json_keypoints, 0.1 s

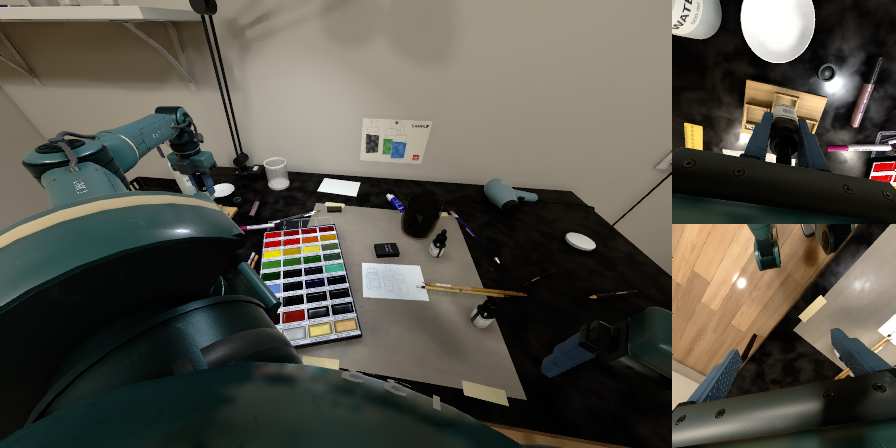R 333 -115 176, 0 0 -100, 0 100 0, 110. L 212 776 90, 0 0 -100, 61 -79 0, 29. Base. Head 46 41. Camera 88 60 476, 52 54 -66, 72 -70 0
{"right": {"points": [333.2, -115.4, 295.6, 333.2, -180.4, 175.6, 333.2, -50.4, 175.6]}, "left": {"points": [211.3, 775.4, 210.1, 226.3, 756.5, 90.0, 196.7, 795.1, 90.1]}, "base": [0.0, 0.0, 0.000], "head": [0.800, 0.722]}

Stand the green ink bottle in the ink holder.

{"right": {"points": [333.3, -115.6, 295.4, 333.3, -180.6, 175.4, 333.3, -50.6, 175.4]}, "left": {"points": [209.3, 771.9, 195.1, 215.6, 764.4, 75.1, 203.3, 780.1, 75.1]}, "base": [0.1, 0.1, -0.001]}
